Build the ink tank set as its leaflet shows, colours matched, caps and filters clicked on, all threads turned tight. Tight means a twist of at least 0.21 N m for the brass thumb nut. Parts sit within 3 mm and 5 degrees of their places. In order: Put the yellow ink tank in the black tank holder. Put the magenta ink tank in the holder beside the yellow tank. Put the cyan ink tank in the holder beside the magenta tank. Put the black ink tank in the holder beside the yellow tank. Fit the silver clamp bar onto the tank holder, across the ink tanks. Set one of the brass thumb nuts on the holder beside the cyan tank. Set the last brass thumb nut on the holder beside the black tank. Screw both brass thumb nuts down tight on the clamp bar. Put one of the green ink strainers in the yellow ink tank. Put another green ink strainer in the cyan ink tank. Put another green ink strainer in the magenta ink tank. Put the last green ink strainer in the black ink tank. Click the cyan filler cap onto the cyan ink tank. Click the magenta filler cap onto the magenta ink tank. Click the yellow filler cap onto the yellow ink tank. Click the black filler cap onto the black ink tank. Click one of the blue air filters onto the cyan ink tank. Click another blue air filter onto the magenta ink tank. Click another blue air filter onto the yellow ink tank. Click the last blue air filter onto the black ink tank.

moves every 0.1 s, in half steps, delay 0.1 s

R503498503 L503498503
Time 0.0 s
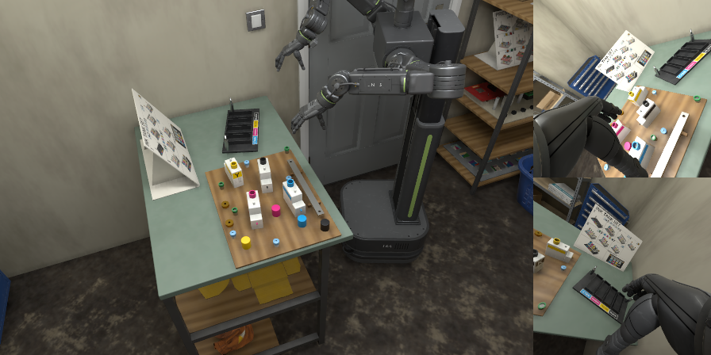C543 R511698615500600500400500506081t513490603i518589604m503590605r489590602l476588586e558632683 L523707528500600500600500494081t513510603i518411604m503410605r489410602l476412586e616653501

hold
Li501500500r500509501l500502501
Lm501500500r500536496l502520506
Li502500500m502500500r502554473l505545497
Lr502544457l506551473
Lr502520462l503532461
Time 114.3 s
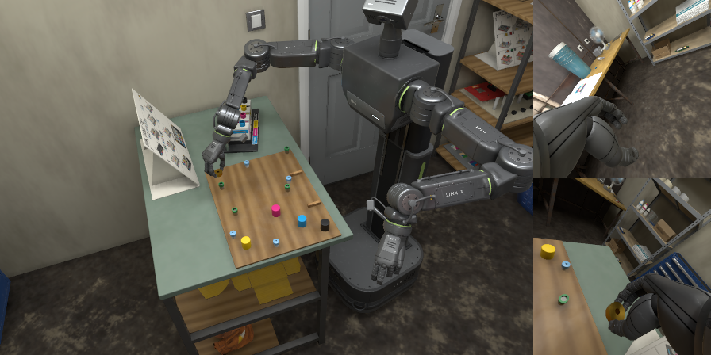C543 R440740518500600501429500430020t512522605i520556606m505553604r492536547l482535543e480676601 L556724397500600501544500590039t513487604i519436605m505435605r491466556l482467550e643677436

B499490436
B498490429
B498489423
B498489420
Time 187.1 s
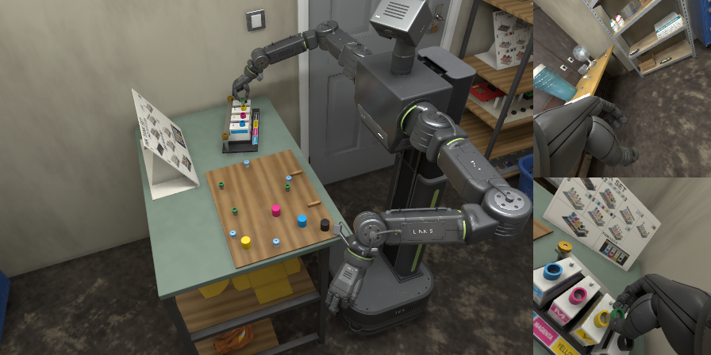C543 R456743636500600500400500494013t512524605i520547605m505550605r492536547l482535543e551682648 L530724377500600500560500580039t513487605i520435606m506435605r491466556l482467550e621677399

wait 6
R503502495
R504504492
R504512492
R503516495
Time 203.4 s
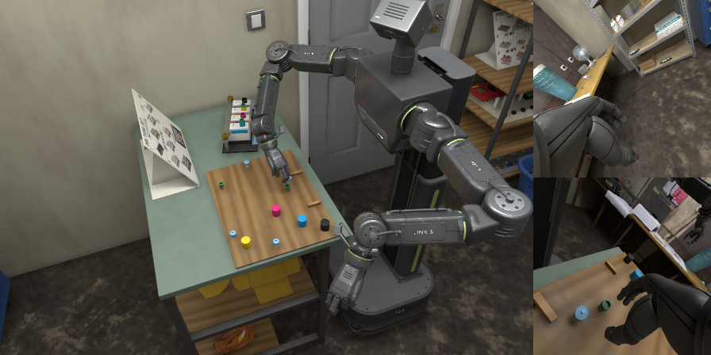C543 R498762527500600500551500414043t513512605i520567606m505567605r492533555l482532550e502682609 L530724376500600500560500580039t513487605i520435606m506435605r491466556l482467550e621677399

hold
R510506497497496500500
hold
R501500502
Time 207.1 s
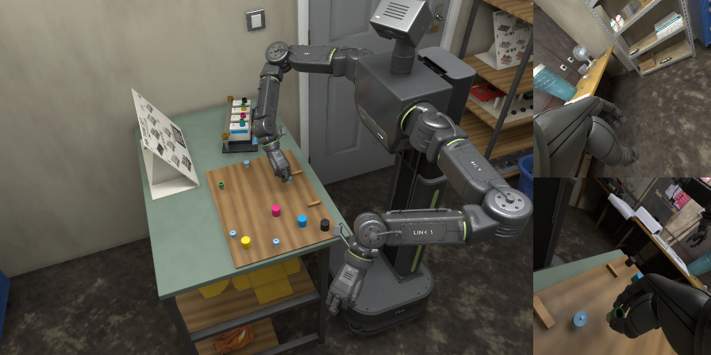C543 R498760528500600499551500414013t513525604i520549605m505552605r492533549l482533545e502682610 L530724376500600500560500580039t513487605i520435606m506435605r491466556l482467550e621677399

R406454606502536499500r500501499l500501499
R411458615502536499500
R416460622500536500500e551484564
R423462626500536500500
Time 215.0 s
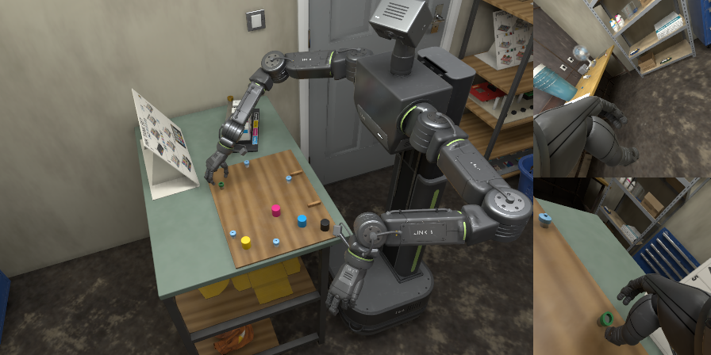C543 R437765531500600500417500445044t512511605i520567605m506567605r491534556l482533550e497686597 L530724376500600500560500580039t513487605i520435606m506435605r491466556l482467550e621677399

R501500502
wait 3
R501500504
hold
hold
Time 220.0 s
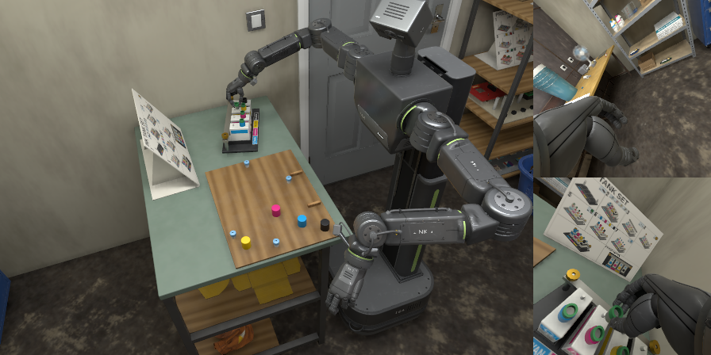C543 R452737622500600500400500501012t512526605i521551606m505549605r492536547l482535543e544679646 L530724377500600500560500580039t513487605i520435606m506435605r491466556l482467550e621677399

R525504643500528500500
R526512634500526500500
R521528607502520499500
R515538574503514500500
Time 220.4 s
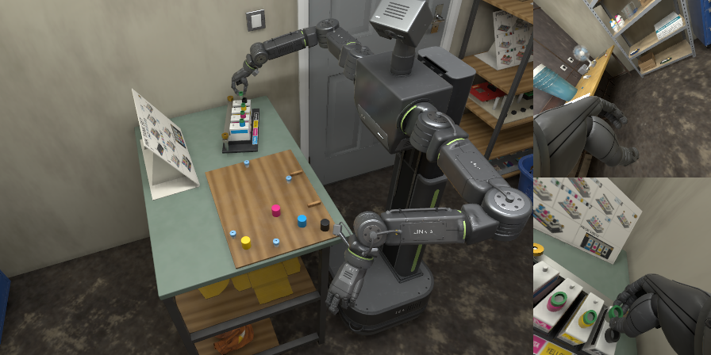C543 R456738643500600499401500515012t513525605i520551606m505549605r492536547l482535543e551680648 L530724377500600500560500580039t513487605i520435606m506435605r491466556l482467550e621677399

R509534539503508500500
hold
Rt502513496i498490496m500497498
Rt502511497i498491497m500498499
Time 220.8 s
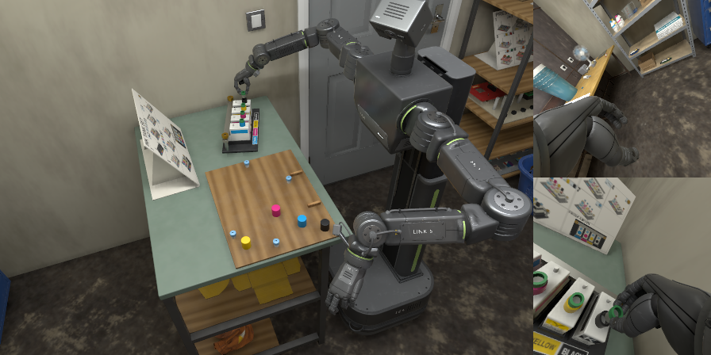C543 R457743650500600500402500520012t513525605i520551606m505549605r492536547l482535543e552681648 L530724377500600500560500580039t513487605i520435606m506435605r491466556l482467550e621677399

hold
hold
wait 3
R502498499
hold
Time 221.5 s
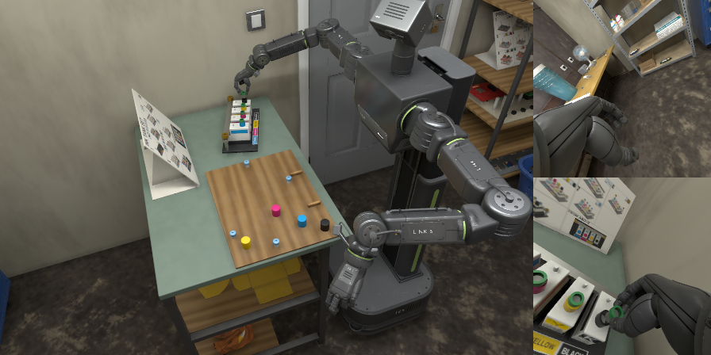C543 R457743650500600500402500520013t512525605i520551606m505549605r492536547l482535543e552681648 L530724377500600500560500580039t513487605i520435606m506435605r491466556l482467550e621677399

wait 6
R502500499
R503504497t501511497i499491497
R503510497
R503516497
R503520500
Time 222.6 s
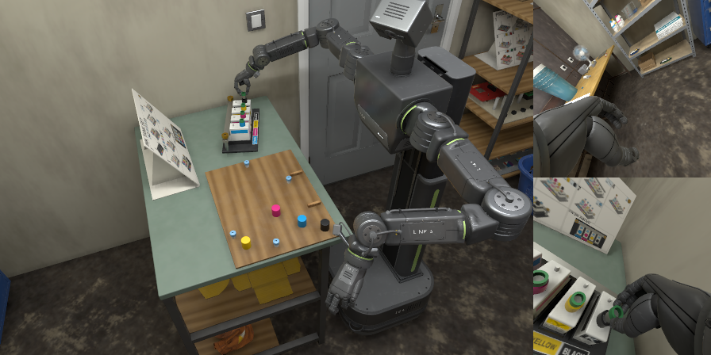C543 R457744650500600500402500520013t512525605i521551606m505550605r492536547l482535543e552681648 L530724377500600500560500580039t513487605i520435606m506435605r491466556l482467550e621677399

R503522500
R503520500
R503518500
R502514499
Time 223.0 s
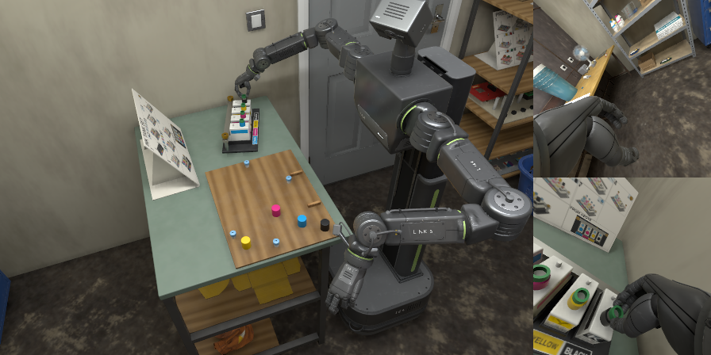C543 R457748650500600500402500520013t511525605i521551606m505550605r492536547l482535543e551681648 L530724377500600500560500580039t513487605i520435606m506435605r491466556l482467550e621677399

R502510499
hold
hold
hold
Rt502505499i499496499m500499500
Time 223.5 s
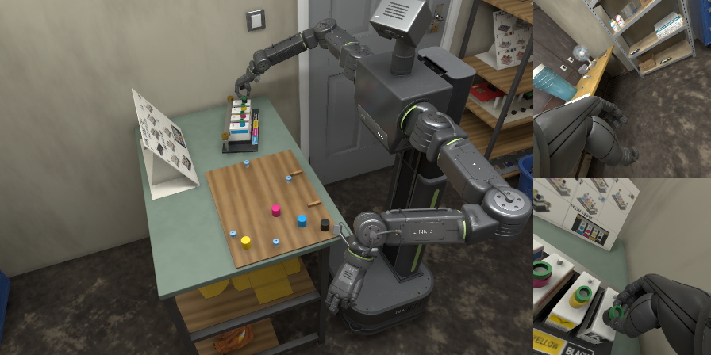C543 R457749650500600500402500520013t511525605i521551606m505550605r492536547l482535543e550680648 L530724377500600500560500580039t513487605i520435606m506435605r491466556l482467550e621677399

R501498502t501500500i500499500m500499500
Rt500499500i500501500m500501500
R501496502t500499500i500502500m500502500
R503488500t500498500i500503500m500503500
R503478497t500497500i500503500m500503500
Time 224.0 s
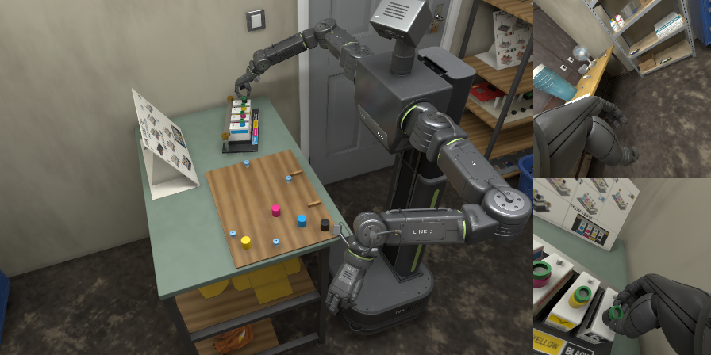C543 R457749650500600500402500520016t511523605i521553606m505551605r492536547l482535543e550680648 L530724377500600500560500580039t513487605i520435606m506435605r491466556l482467550e621677399

R509462480500496500500t501493500i500508500m500509500r500500502l500499503
R517452455500490500500t501489500i499513499m500513500r500499503
R529458419500482500500t501485499i499516499m500517500r500498506l501498505
R539474387500474500500t501490499l500500503e534508506
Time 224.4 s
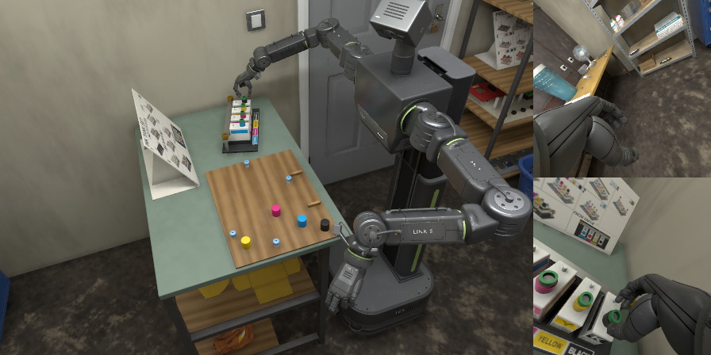C543 R458744646500600500402500517036t512515605i520563606m505562605r492535549l482534545e553680648 L530724377500600500560500580039t513487605i520435606m506435605r491466556l482467550e621677399

R545488364500470500500r500500503l500500502e521508503
R539496350497466500500t500498500r500500502l500500501e506506501
R524498345497464500500r500500502l500500501e481502495
R506502341497462500500
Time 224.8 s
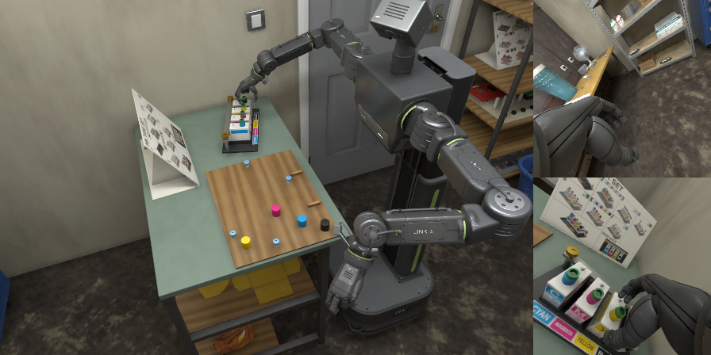C543 R464741626500600501400500502053t512507604i520572605m505572605r492534554l482534548e557681649 L530724377500600500560500580039t513487605i520435606m506435605r491466556l482467550e621677399

R488502341499462498500l501499502
R478504342499462498500
R473504343499464498500
R473506343498464501500
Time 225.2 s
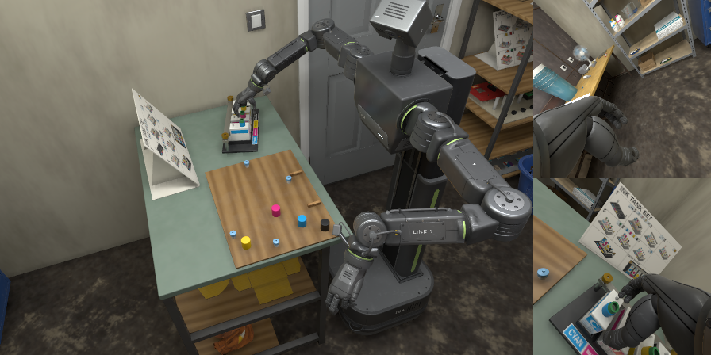C543 R462742602500600500402501482053t512506604i520572605m505572605r492534555l482533550e548680647 L530724376500600500560500580039t513487605i520435606m506435605r491466556l482467550e621677399

R480508342498466501500
R488512341498468501500
R499518342498470501500e396490438
R506520341498470501500e400492427
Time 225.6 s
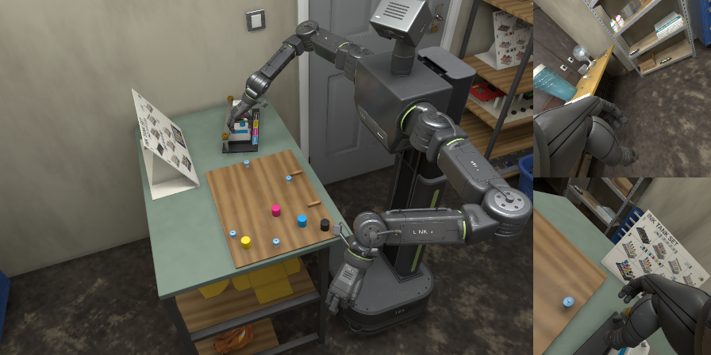C543 R458744578500600500406500465053t512506604i520572605m505572605r492534555l483533550e531678640 L530724376500600500560500580039t513487605i520435606m506435605r491466556l482467550e621677399

R514522342498472501500e402492423
R521520344498472501500e408498418
R531522347499474498500
R540522347499474498500
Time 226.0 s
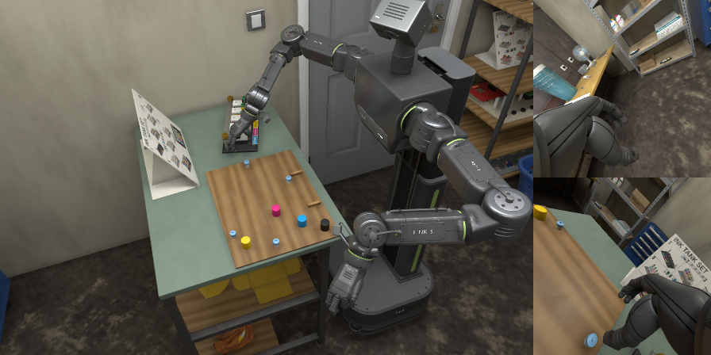C543 R460747554500600500412500452053t512506604i520572605m505572605r492534555l483533550e516677629 L530724376500600500560500580039t513487605i520435606m506435605r491466556l482467550e621677399

R548520351499474498500
R555520353498474501500
R564520355498474501500e442520400
R573522359498474501500e448520397
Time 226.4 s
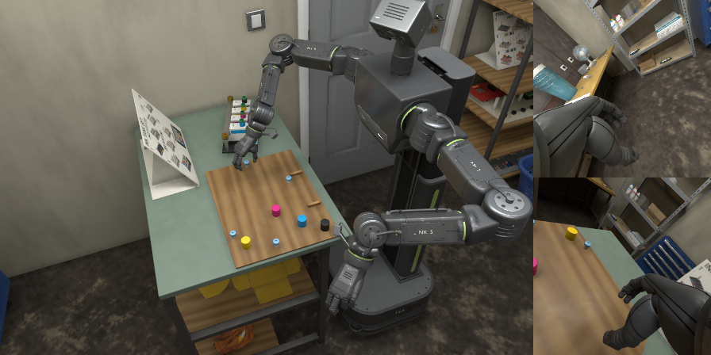C543 R467750531500600500420501440053t512506604i520572605m505572605r492534555l483533550e505679615 L530724376500600500560500580039t513487605i520435606m506435605r491466556l482467550e621677399

R580522365498474501500e454520392
R586522369497474500500
R594524375497472500500
R600524380497472500500
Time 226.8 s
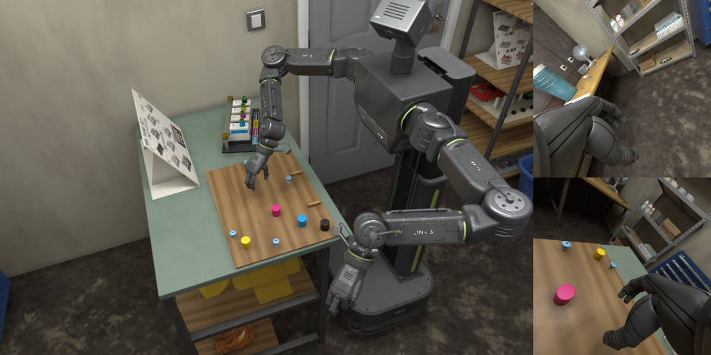C543 R478754509500600500429500430053t512506604i520572605m505572605r492534555l483533550e497682599 L530724376500600500560500580039t513487605i520435606m506435605r491466556l482467550e621677399

R610526388500470500500e483532395
R616526396500468500500e490534397
R623526408500466500500e496534402
R625528422497468500500e502538412
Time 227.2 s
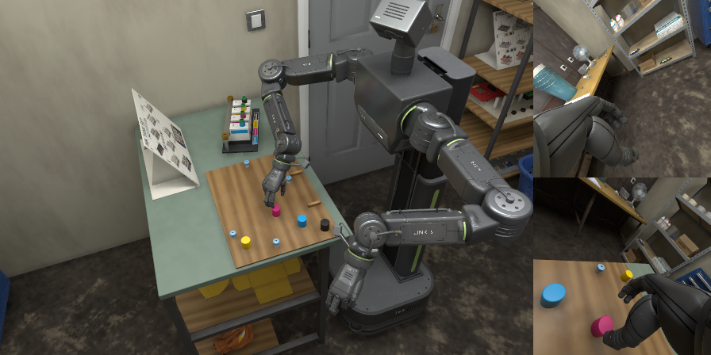C543 R495758492500600501441501419053t512506604i520572605m505572605r492534555l483533550e494687583 L530724376500600500560500580039t513487605i520435606m506435605r491466556l482467550e621677399

R609532440497472500500
R586536460497478500500
R555528478
hold
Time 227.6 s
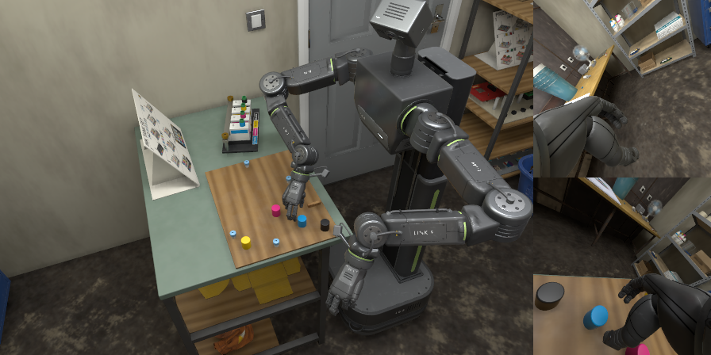C543 R511763482500600500453500412053t512506604i520572605m505572605r492534555l483533550e495693570 L530724376500600500560500580039t513487605i520435606m506435605r491466556l482467550e621677399

R512506498500496500500
hold
hold
hold
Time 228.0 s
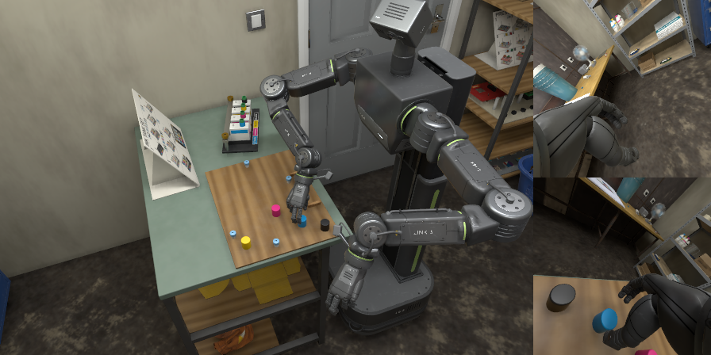C543 R513765481500600500456500410053t512506604i520572605m505572605r492534555l483533550e495695568 L530724376500600500560500580039t513487605i520435606m506435605r491466556l482467550e621677399

hold
hold
hold
R499500506
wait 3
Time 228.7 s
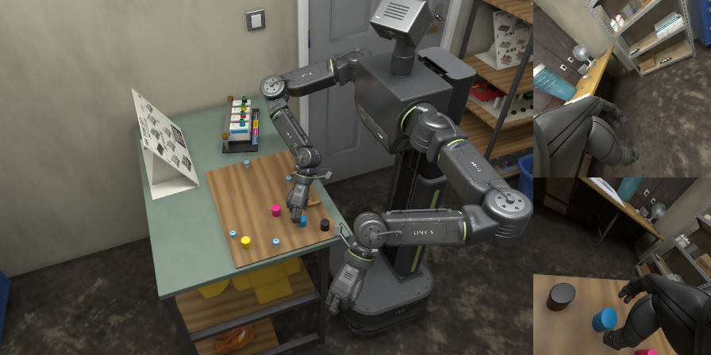C543 R513765481500600500456500410053t512506604i520572605m505572605r492534555l483533550e495695569 L530724376500600500560500580039t513487605i520435606m506435605r491466556l482467550e621677399

hold
R504514505t500504500i500497500m500497500
R505530509t500506500i500494500m500495500
R505540509m500495500
R504538507t500505500i500495500m500495500
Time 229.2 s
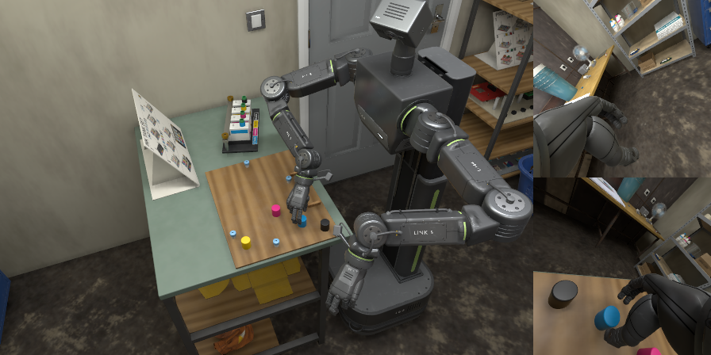C543 R513768482500600500456500410046t512510604i520568605m505568605r492534555l483533550e496696569 L530724376500600500560500580039t513487605i520435606m506435605r491466556l482467550e621677399

R503526503t500504500i500495500m500495500
Rt500504500i500495500m500495500
Rt500504500i500495500m500495500
Rt500504500i500495500m500495500
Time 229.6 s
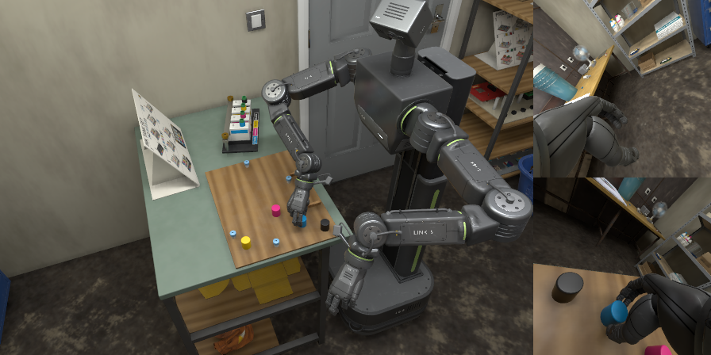C543 R513772482500600500456500410035t512515604i520562605m505562605r492534555l483533550e497700569 L530724376500600500560500580039t513487605i520435606m506435605r491466556l482467550e621677399

Rt500504500i500495500m500495500
Rt500504500i500495500m500495500
Rt500499500i500501500m500495500
Rt500501500i500499500m500499500
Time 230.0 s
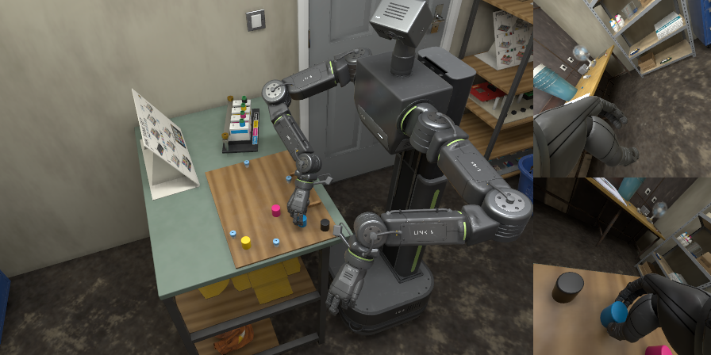C543 R513772482500600500456500410027t512517605i520558605m505557606r492534555l483533550e497700569 L530724376500600500560500580039t513487605i520435606m506435605r491466556l482467550e621677399

Rt501510498i499496499m500497498r500500499l500500499
Rt502518496i499492498m500494497r500500497l500500498
Rt501516496
Ri499492498m500493498l501500498
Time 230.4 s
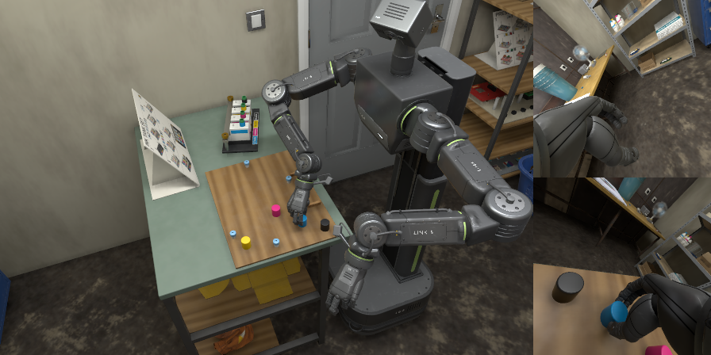C543 R513772482500600500456500410025t513519604i520557605m505556605r492534553l482533549e497700569 L530724376500600500560500580039t513487605i520435606m506435605r491466556l482467550e621677399

R500496503t501515497i499491498r500500498l501500498
R497478505r500500498
R489458509500502500500t501516496m500492497r500500498l500500498e489466509
R465438524500506500500r500500498l500500498e485446528
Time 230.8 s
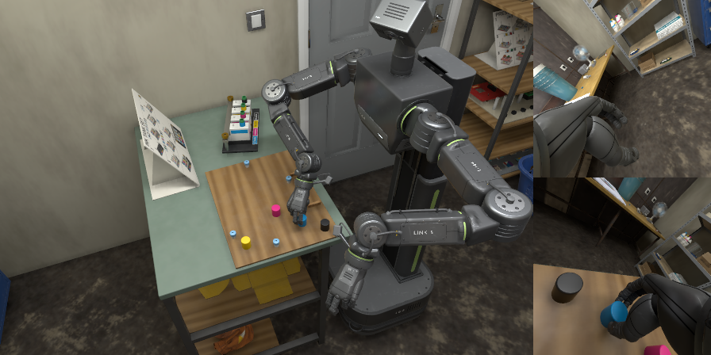C543 R513771483500600500456500410025t513519604i520557605m505556605r492534551l483533547e497700569 L530724376500600500560500580039t513487605i520435606m506435605r491466556l482467550e621677399

R440428540500510500500t501517495r500500498e484434550
R412430560500512500500t501518495r500500498l500501498e488432573
R395440577500514500500t502520494i499490497m499491496r499501498e494432586
R387452589500516500500t502521494i499489497m499490496
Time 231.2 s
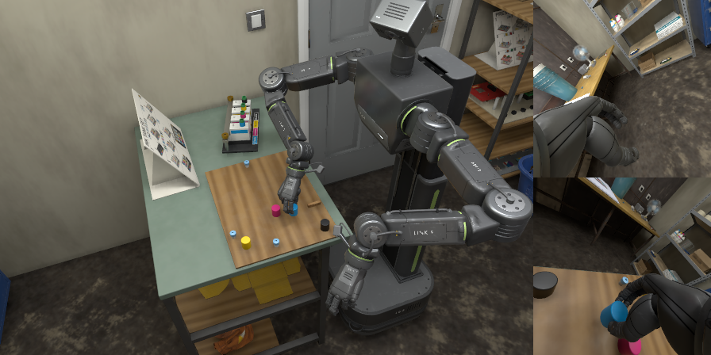C543 R504760488500600500451500413025t512519604i520557605m506556605r492534549l482533544e494691575 L530724376500600500560500580039t513487605i520435606m506435605r491466556l482467550e621677399

R384460599500516500500l500501499
R389466608500516500500i498489497m500491497r500501499
R394468614500516500500l500501499e524458600
R401472622500516500500e528456596
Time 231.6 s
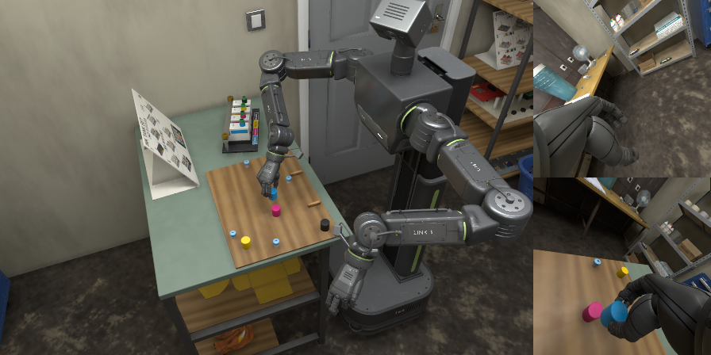C543 R486755503500600500444500417024t512520604i520557605m505556605r492535547l482534543e495683591 L530724376500600500560500580039t513487605i520435606m506435605r491466556l482467550e621677399

R406472625500516500500
R413472630500514500500
R421472633500514500500
R432474640500514500500
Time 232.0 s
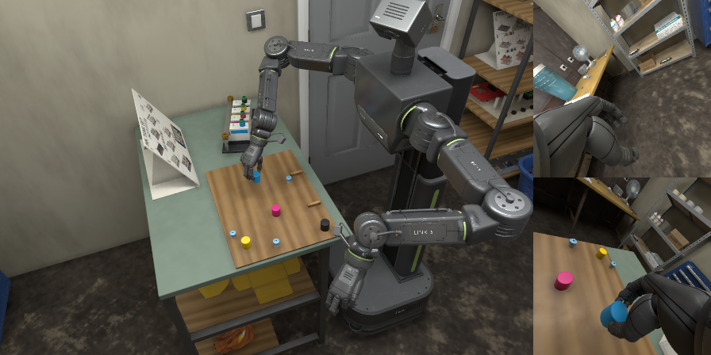C543 R471750522500600500438500422024t512520604i520557605m505556605r492535547l482535543e500676606 L530724376500600500560500580039t513487605i520435606m506435605r491466556l482467550e621677399

R444472645500516500500e560478591
R452474649500516500500e567490590
R460472653501516502500e573498588
R468474652500514500500e579510585
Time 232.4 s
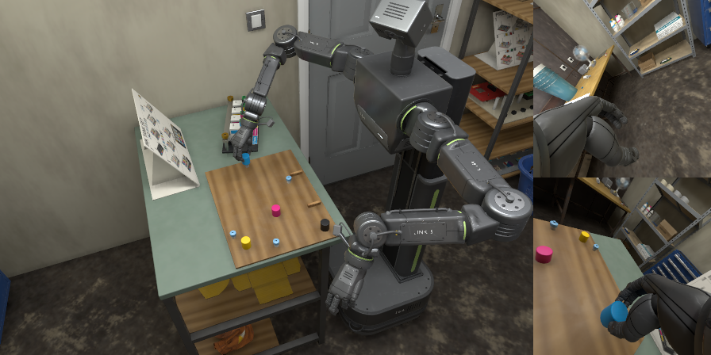C543 R462746544500600499432500427024t512520604i520557605m505556605r492535547l482535543e509673621 L530724376500600500560500580039t513487605i520435606m506435605r491466556l482467550e621677399

R475472654500514500500e584508579
R483472655500516500500
R490470657500516500500
R500472656502518499500
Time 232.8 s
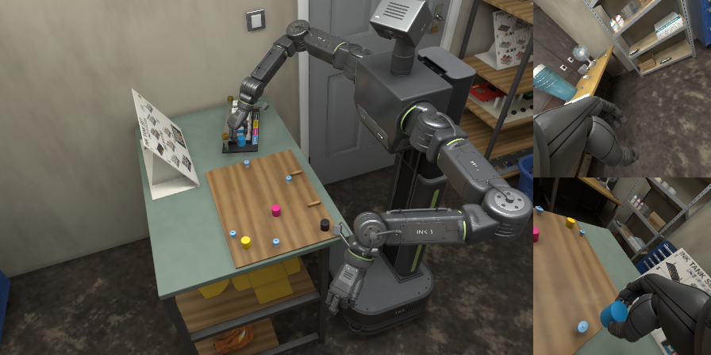C543 R458742567500600499426499433024t512520604i520557605m505556605r492535547l482535543e522674634 L530724376500600500560500580039t513487605i520435606m506435605r491466556l482467550e621677399

R507472655502518499500
R505476652502518499500
R498484645502518499500
R490504620503514500500
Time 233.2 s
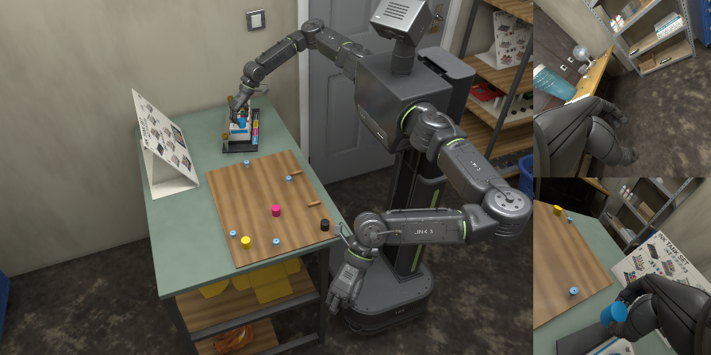C543 R458738591500600499420500440024t512520604i520557605m505556605r492535547l482535543e537678643 L530724377500600500560500580039t513487605i520435606m506435605r491466556l482467550e621677399

R485520588503512500500
R487522553
R493516526
hold
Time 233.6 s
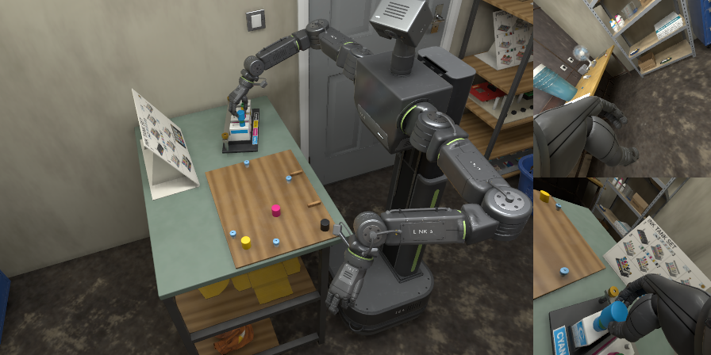C543 R456740604500600500417500445024t512520604i520557605m505556605r492535547l482535543e542679645 L530724377500600500560500580039t513487605i520435606m506435605r491466556l482467550e621677399

hold
hold
hold
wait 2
R502498499
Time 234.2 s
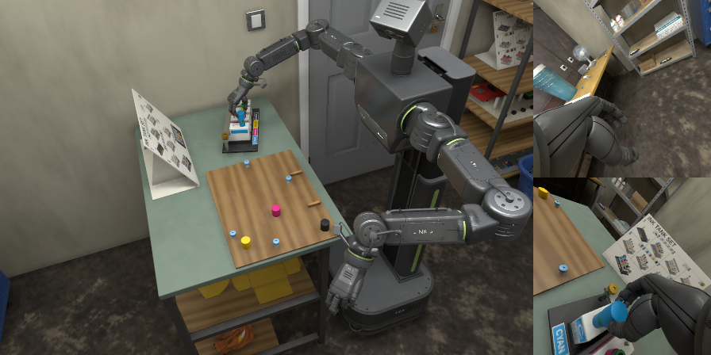C543 R456741605500600500416500445024t512520604i520557605m505556605r492535547l482535543e542679645 L530724377500600500560500580039t513487605i520435606m506435605r491466556l482467550e621677399

R503498497
hold
hold
R502498499
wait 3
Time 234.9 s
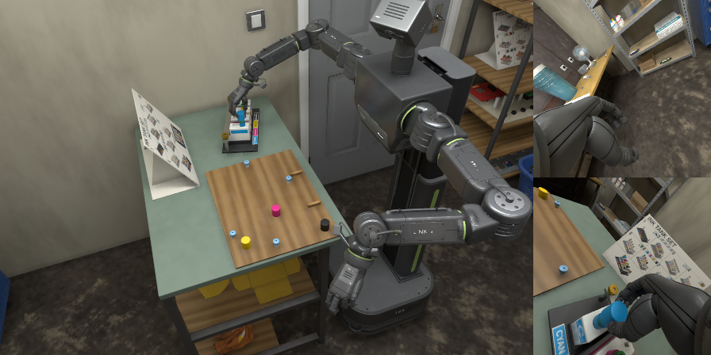C543 R456741605500600500417500445024t512520604i520557605m505556605r492535547l482535543e541679645 L530724377500600500560500580039t513487605i520435606m506435605r491466556l482467550e621677399

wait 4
R503502500
R503506500
R503514500
R503520500
R503522500
